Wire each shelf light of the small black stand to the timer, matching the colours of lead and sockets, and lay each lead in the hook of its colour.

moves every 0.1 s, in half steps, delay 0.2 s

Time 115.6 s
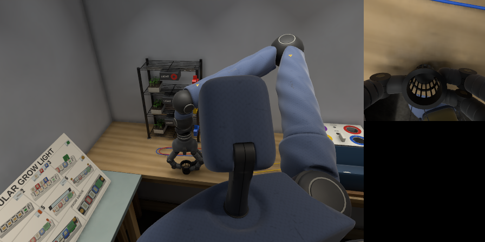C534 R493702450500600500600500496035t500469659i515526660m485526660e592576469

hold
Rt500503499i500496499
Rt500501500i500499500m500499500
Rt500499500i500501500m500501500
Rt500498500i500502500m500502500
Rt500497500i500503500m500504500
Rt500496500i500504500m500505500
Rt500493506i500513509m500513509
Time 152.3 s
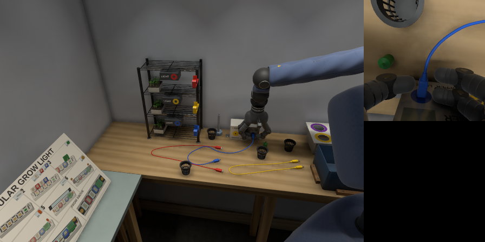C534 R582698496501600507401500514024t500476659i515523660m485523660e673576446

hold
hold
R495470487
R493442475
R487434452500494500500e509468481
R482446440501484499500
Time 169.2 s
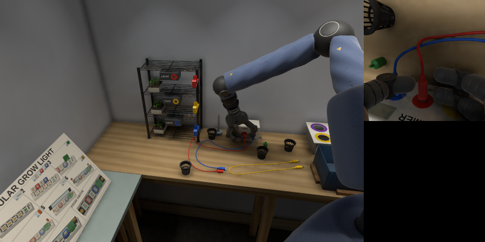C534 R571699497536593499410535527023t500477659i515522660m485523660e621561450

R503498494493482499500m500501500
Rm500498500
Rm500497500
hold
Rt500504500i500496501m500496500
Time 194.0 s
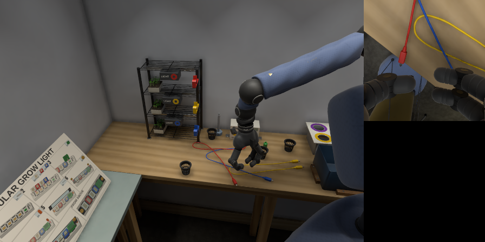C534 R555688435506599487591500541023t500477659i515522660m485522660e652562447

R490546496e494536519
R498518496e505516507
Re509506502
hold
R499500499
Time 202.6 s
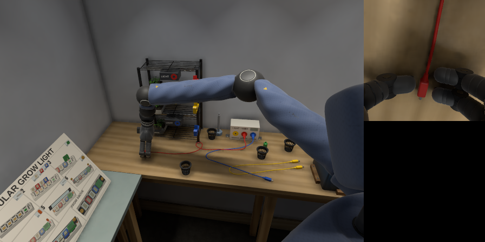C534 R443708487486599501497500400022t500477658i515522660m485522660e556600448

R541420459500470500500e544436505
R561436431501450499500
R572446416500438500500
R576450415499434499500
R580454419497434497500
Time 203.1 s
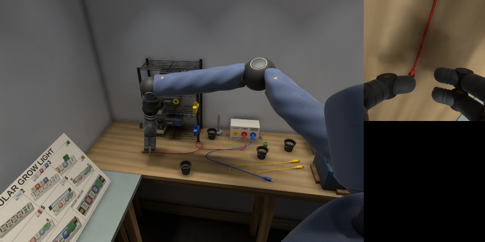C534 R450694480486599499516501401022t500477658i515522660m485521660e566587450

R585458423497434497500
R592466430499436499500e574448500
R599472434499434499500e576448497
R604476438497434497500
R607480443497434497500
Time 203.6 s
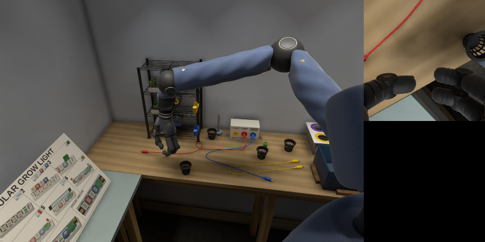C534 R472683459489599492568502427022t500477658i515522660m485521660e588572451

R608486450497436497500
R613490457499436499500
R617494461499434499500e576462486
R618496467498434496500e573464483
R618498473498434496500e573468483
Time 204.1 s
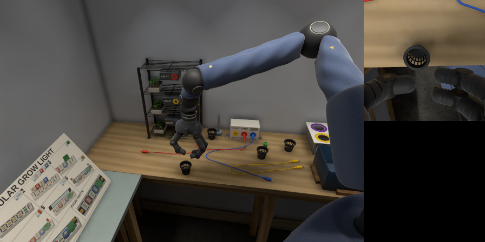C534 R500679446495599488597501476022t500477658i515522660m485521660e610560450

R619502477499434499500e579474483
R621506481499436499500
R622510482500440497500
R621514484500444497500
R620518485500446497500e581494483
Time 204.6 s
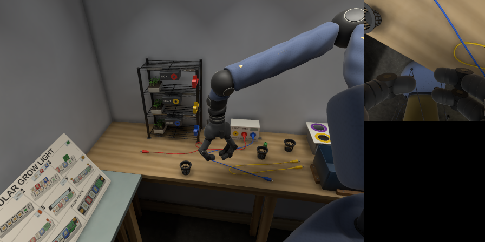C534 R531679439503599487594501534022t500477658i515522660m485521660e631552445

R620524488500450497500e583498481
R618526490500452497500e586504481
R616528490500456497500e586512484
R610534490500460497500
R578550493500472500500e567560513
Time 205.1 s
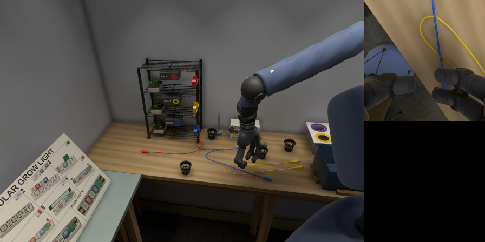C534 R563685436509599491568500573022t500477658i515522660m485521660e654551439

R542564495500484500500e537578531
R515546498500494497500e510552528
R503516497
R497496494501500499500
R498496496
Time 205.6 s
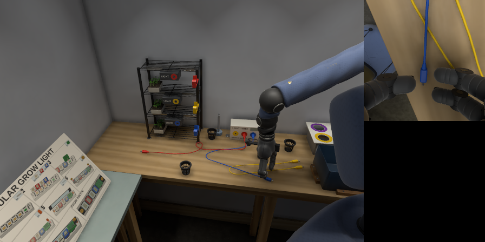C534 R581698435511599492551501586022t500477658i515522660m485521660e667562442

R500500497
R500518497
R501534493501500501500
R501538493
R501532496
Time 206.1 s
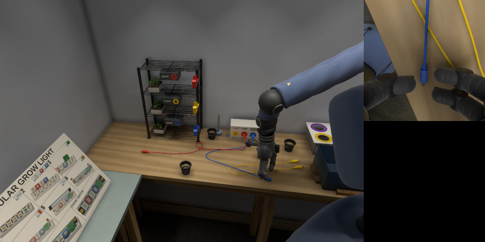C534 R581700434512599493551500586022t500477658i515522660m485521660e667565444

R500526497
R497522497
R497512497e494506503
Re500502500
hold
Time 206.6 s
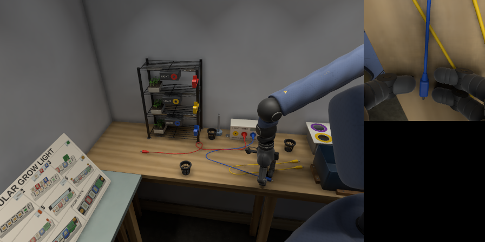C534 R581708434511599493551500586022t500477658i515522659m485521660e666569446

Ri500501502
Rt500505500i500498502m500496500
Ri500497502m500495500
Rm500495500
Rt500503500i500497502m500495500
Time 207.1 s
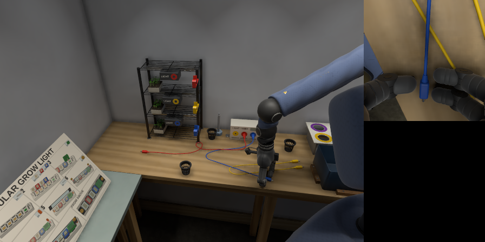C534 R581708434511599494551500586018t500479658i515520658m485520660e665568446

Rt500503500i500497502m500495500
Ri500497502m500495500
Rt500498500i500497502m500501500
Ri500497502
Ri500497501
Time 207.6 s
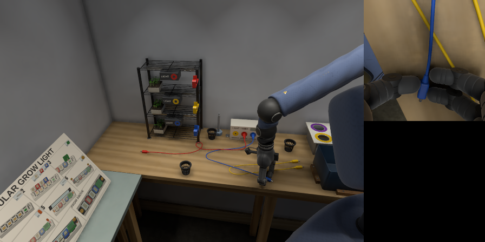C534 R581708434511599494551500586009t500483658i515515658m485514661e665568446

Ri500497502
Ri500497502
Ri500497502
Ri500497502
Ri500497501
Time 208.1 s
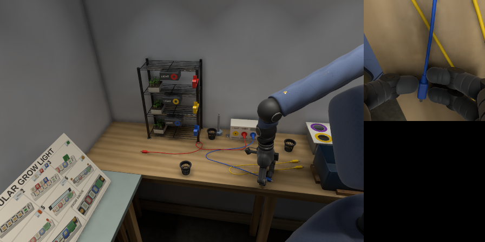C534 R581708434511599494551500586010t500481658i515511659m485516660e665568446

Rt500503499i500500501m500498499
Rt500509496i500496498m500493497
Rt500514493i500492496m500489494
Rt500514492i500490495m500488494
R498496496
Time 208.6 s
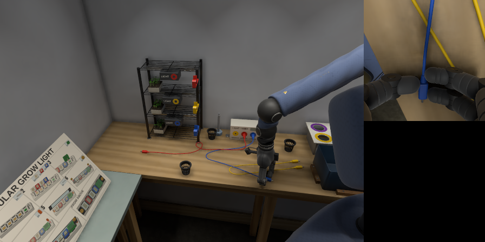C534 R581708434511599494551500586006t500483657i515510658m485514660e665568446

R498472496t500513493
R500442497500504500500t500512493i500491496
R497414497499520504500t500510495i500493497m500492496
R494402500498538509500i500492497m500491496e565470454
R493394502496552510500t500512494i500491496m500490496e577476449
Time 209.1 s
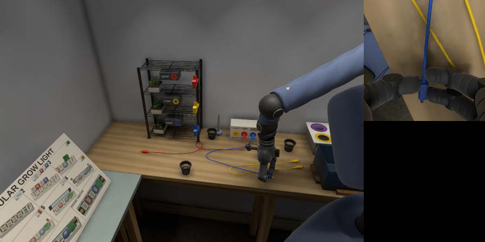C534 R581698434509599493555501583005t500484658i515510659m485514659e670564442

R492390500495558512500t500514493i500489495m500488495e581484447
R492390500493560513500t500515492i500489494m500488494e583494449
R490390502495560514500i500488494m500487493e577498449
R490390502495560514500t500515491e573502450
R489394500495560512500e565504456
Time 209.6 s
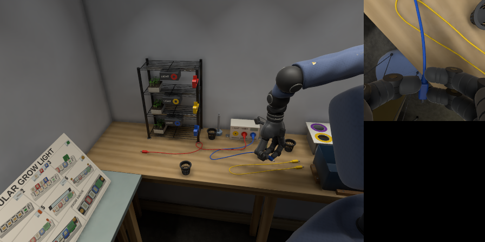C534 R579670435493599489588512545005t500484658i515509659m485514660e690559428

R483402504496560513500e549504461
R475414507499560513500e540502469
R464434510500556511500e521500484
R454450515500556511500e504498496
R441472519503556511500e486492506
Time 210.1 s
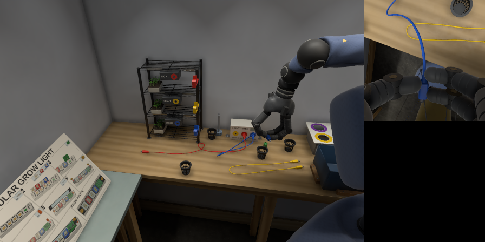C534 R574648437478597494597522499005t500484658i515509660m485514660e700558419

R432486524507554510500t500514492i500489494m500488494e468486517
R420506527509554508500m500487494e443480529
R411520532512552508500t500515491i500488494m500487493e421476539
R405528535513552507500e400470544
R404532536513552507500e383470544
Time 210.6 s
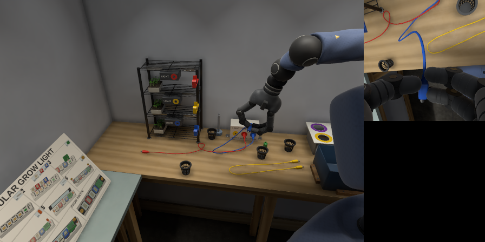C534 R557645444471595512583531454005t500484659i515509660m485514660e692553422

R402534538514554508500e369470542
R402534538514554508500e356472538
R405534535513552507500e348476532
R404532536513550507500e340480526
R405534535514550505500
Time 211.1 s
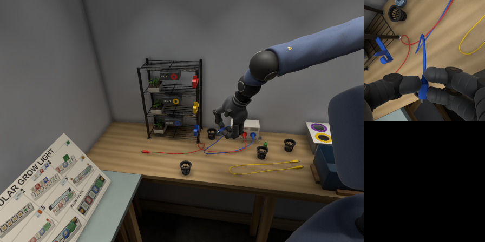C534 R533653455477591534552541425005t500484659i515509660m485514660e659544433

R407532536514550505500
R405534535513550507500
R407532536513550507500e330514498
R405532538514550505500e326520491
R405532538514550505500e328532486
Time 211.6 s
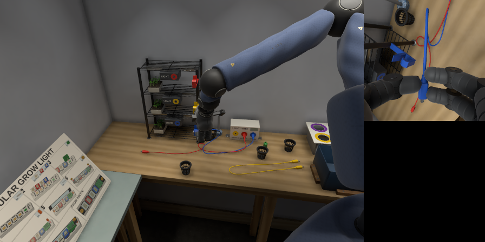C534 R506663467494586551508552415005t500484659i515509660m485514660e607542437

R430524525510536504500
R468510511507518501500
hold
Rt500511493i500491495m500490495
Rt500511494i500491496
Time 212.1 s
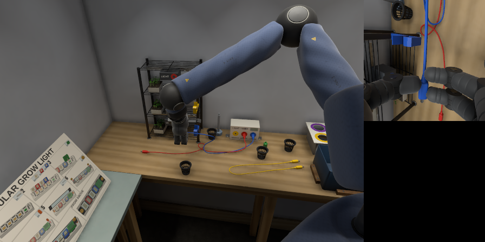C534 R492668473506582557485557419005t500484659i515509660m485514660e582546434

R497500497
R497500497
R501498520500504500500e493492490
R506496549501510499500e481476474
R510498569501512499500t500512493i500490495m500489495e473472467
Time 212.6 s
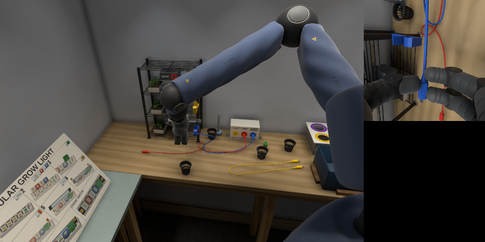C534 R493668474507582557484557420005t500484659i515509660m485514660e581545433

R510500572500512500500t500514492i500489494m500488494e482492487
R510510560500508500500t500515491i500488493m500487493e493514507
R509524541500504500500e495526520
R505536518t500514492i500489494m500488494
R500538503t500511493i500491495m500490495
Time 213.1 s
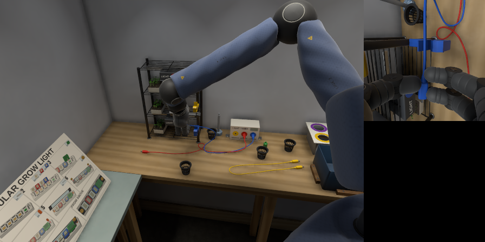C534 R495670490512582556478558421005t500484659i515509660m485514660e578542430

R495536493499500501500
R491530489496500502500
R484514485490504505500
R475502480482514508500
R472496483479528511500
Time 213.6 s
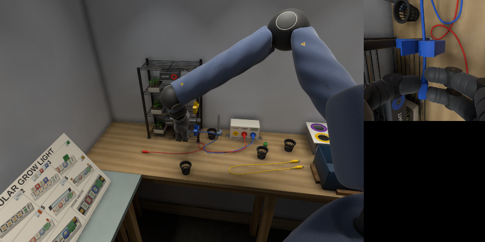C534 R495679490512583554477556420005t500484659i515509660m485514660e576548434

R471494487482542511500e468532508
R473494491485550511500e459534506
R474494493486554509500e456532500
R479496497488554510500t500513493i500490495m500489495e454518491
R480494498491554510500t500513492m500489494e459518492
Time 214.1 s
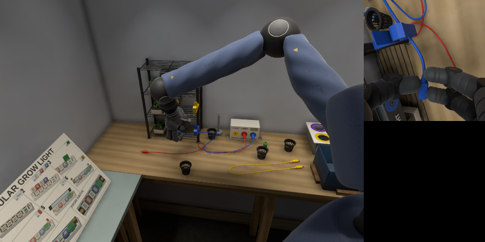C534 R488679487519592534443538428005t500484659i515509660m485514660e570556436

R482494499493554510500t500513493e464518492
R485498502495554512500t500514492i500489494m500488494e467520494
R486496503496554510500t500515491i500488493m500487493e472522498
R486494503499554510500m500486493e473516497
R487496505500556508500t500516490e476520500
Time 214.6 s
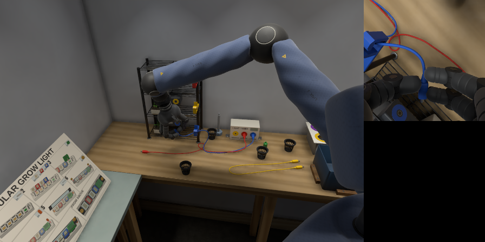C534 R484679487522596519414528458005t500484659i515509660m485514661e563558434

R489496506500556508500e482528508
R487498505499554510500e488524508
R489498506499554510500e487518505
R492496503499538507500e490516505
R496496499500516503500
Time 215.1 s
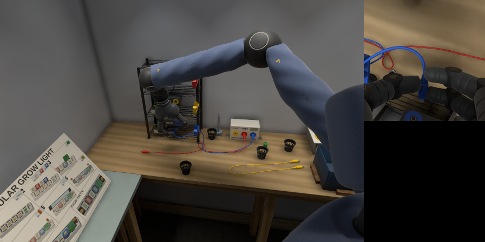C534 R481678489520598507402520506004t500484659i515509660m485513661e559562434

Rt500514492i500489494m500488494
Rt500511494i500491496m500490495
R500498497500500500500t500512493i500491495
R502500510t500516490i500488493m500486492
R507500525501502501500i500487492
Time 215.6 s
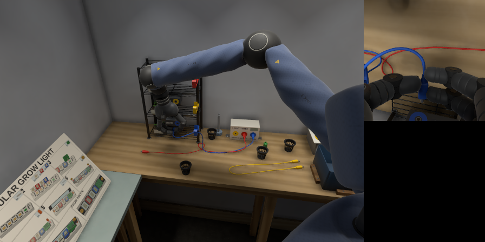C534 R480678489519598504403518517005t500484659i515509660m485514661e559562435

R510500534
R510498534
R507498525
R505496518
R503496514
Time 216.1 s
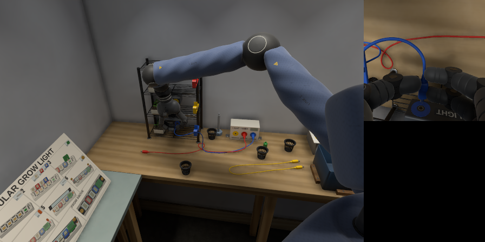C534 R482679497518598504403517518004t500484659i515509660m485513660e559565436

R503496514
R502498515t500517489m500485492
R504498517t500519488i500485492m500484491
R503498514t500521485i500483490m500482489
Rt500522485m500481489
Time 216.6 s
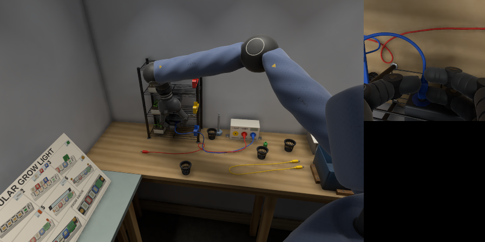C534 R483678500518598504403517518004t500484659i515509660m485513660e558566436

R502496507i500482490
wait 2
R500496506
R500496503t500523484i500482489
R500496500t500519487i500487491m500485491
Rt500507494i500499496m500496495
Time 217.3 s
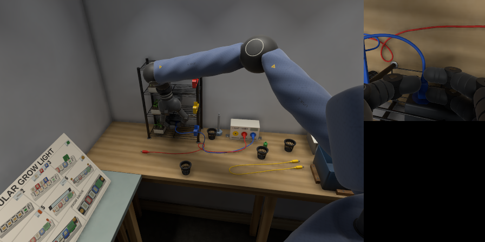C534 R483678501519598505403517518004t500484659i515508660m485513660e557567436

Rt500496499i500510500m500506499
Rt500493500i500513501m500508500
Rt500492501i500513502m500509501
R499496499i500507501m500508501
Rt500498500i500502500m500507501
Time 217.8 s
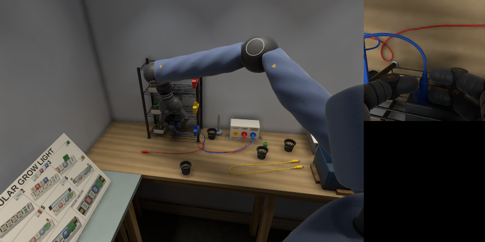C534 R483678501518598505403517518016t500480658i515518660m485517659e558566436

hold
Rt500501500
hold
Rm500501500
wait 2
R494482486m500500501
R489458471
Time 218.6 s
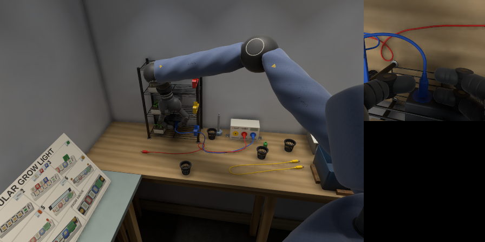C534 R483678501518598505403517518023t500477659i515522660m485524660e558566436

R486454438m500499500e499466480
R489468406m500498500e513454480
R497482388500502500500e522448479
R508488388e529454486
R526492401499508501500e547468502
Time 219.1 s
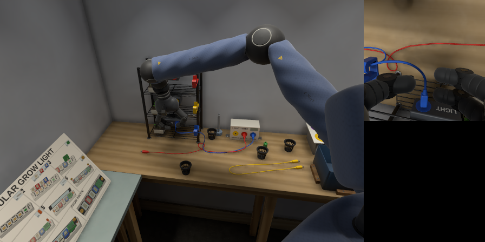C534 R481671487518598505403517518023t500477659i515522660m485523660e560558433

R545496419499512501500e566480517
R571498438499518504500e589486530
R594502451499522504500
R609504464500524506500
R616504471502526504500e624500533
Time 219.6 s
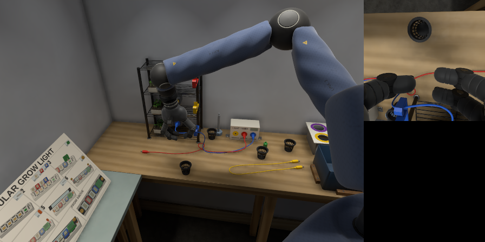C534 R492670466517598505405515528023t500477659i515522660m485522661e576548433

R617506477502526504500e620500526
R615508478503526503500e620504521
R617510483503526503500e621510519
R618512487503526503500e619514515
R620512491503526503500e621514508
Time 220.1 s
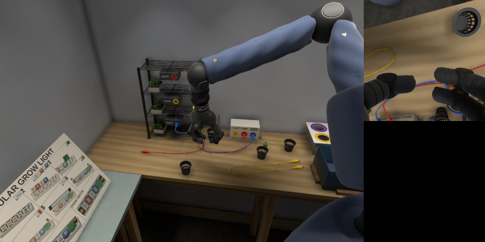C534 R522672459513599505413509549023t500477659i515522660m485522661e609546441

R617514491504526501500e618518502
R617512491504526501500e617520497
R616512490504526501500e619520492
R614514491504526501500e616524490
R616516493504524501500e618528484
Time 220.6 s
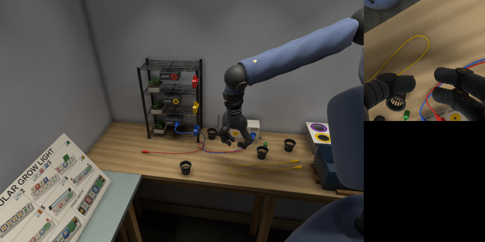C534 R553676457511599506427504568023t500477659i515522660m485522660e641550441

R616518493504522501500e617532480
R613520493504522501500e615536476
R614526491504522501500e613540471
R611528491504520501500e612546467
R610530493504518498500e609550467
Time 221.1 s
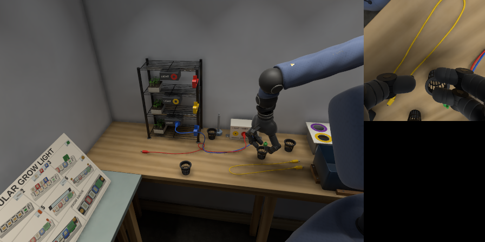C534 R583681456509599508443499582023t500477659i515522660m485522660e672557436

R607532493504518498500e603556465
R582544494504512498500e578554477
R548562495503508500500e541550497
R520554496
hold
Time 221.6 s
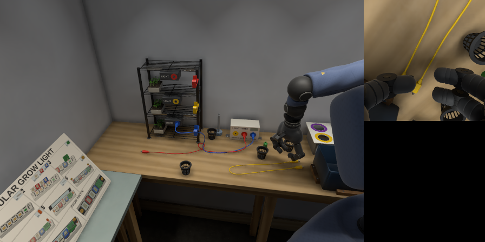C534 R609692454509599510455495589023t500477659i515522660m485522660e699569427

hold
hold
hold
hold
R499498499
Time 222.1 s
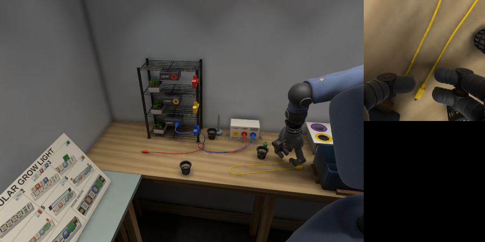C534 R611697454510599510456495590023t500477659i515522660m485522661e701573428

R497498497
hold
hold
R498514511501500499500t500498500i500501500m500502500
R498534523i500502500
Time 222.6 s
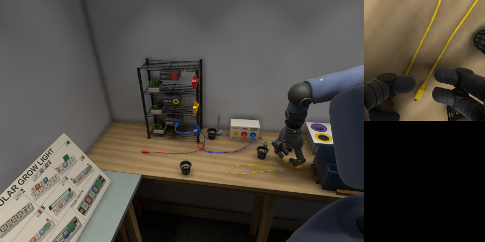C534 R610697454510599510456495590023t500477659i515522660m485522661e700573429

R498542523500500497500
R501538514
R507526504
R520514499e525518491
R530504497e533516482
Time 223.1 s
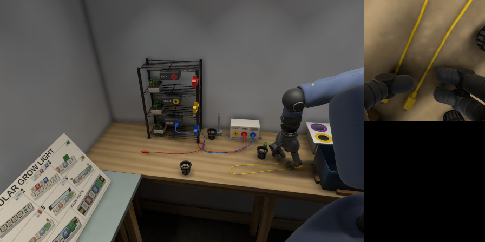C534 R611706459512599510456497590026t500475659i515524660m485524661e697577433

R534500499e540518477
R537502501e540522477
R534502501t500499500e540520477
R523500499
Ri500501501
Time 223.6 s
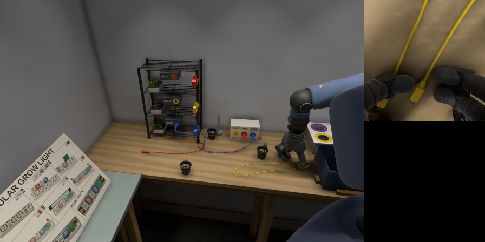C534 R619708459511599510456496590026t500475659i515523659m485524661e704580429

Rt500498500
hold
Ri500502501
Rt500499501
Ri500502502
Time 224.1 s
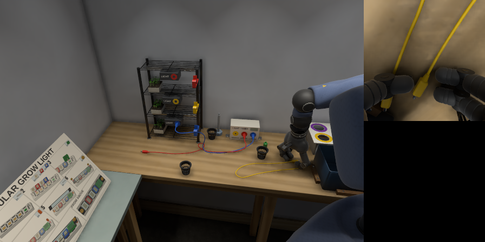C534 R621708459511599510456496590027t500474658i515523659m485524661e707581427

Rt500500501
hold
Rt500505500i500496501m500494499
hold
Rt500505500i500495501
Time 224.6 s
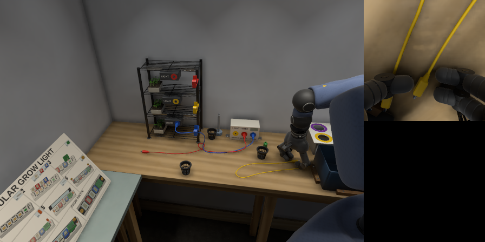C534 R621708459511599510456496590026t500475659i515523660m485523660e707581427

Rt500504500i500495500m500495500
Ri500495500m500495500
Rt500503500i500495501
Rt500504500i500496501m500495500
Rt500504500i500496501m500495500
